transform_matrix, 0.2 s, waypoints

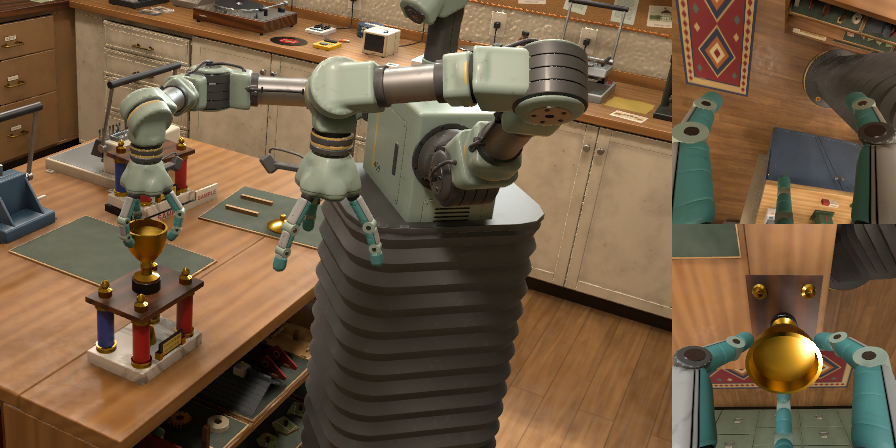R 543 -81 275, 0 0 -100, -28 96 0, 77, tips 0 -47 146, 40 23 146, -40 23 146. L 327 365 455, 0 0 -100, 0 -100 0, 142, tips 0 82 147, 71 -41 147, -71 -41 147. Base. Camera 664 1471 1019, -28 -87 -41, -96 27 9
right matrix: -0.961 -0.275 -0.003 0.543 -0.275 0.961 -0.003 -0.081 0.004 -0.002 -1.000 0.275; gripper: 0.077; thumb: 0.000 -0.047 0.146; index: 0.040 0.023 0.146; middle: -0.040 0.023 0.146
left matrix: 1.000 0.000 -0.002 0.327 0.000 -1.000 -0.002 0.365 -0.002 0.002 -1.000 0.455; gripper: 0.142; thumb: 0.000 0.082 0.147; index: 0.071 -0.041 0.147; middle: -0.071 -0.041 0.147
base: 0.000 0.000 0.000

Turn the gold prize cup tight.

right matrix: -0.948 -0.319 -0.003 0.543 -0.319 0.948 -0.004 -0.081 0.004 -0.003 -1.000 0.275; gripper: 0.060; thumb: 0.000 -0.038 0.145; index: 0.030 0.016 0.144; middle: -0.028 0.018 0.144
left matrix: 1.000 0.000 -0.003 0.327 0.000 -1.000 -0.001 0.365 -0.003 0.001 -1.000 0.455
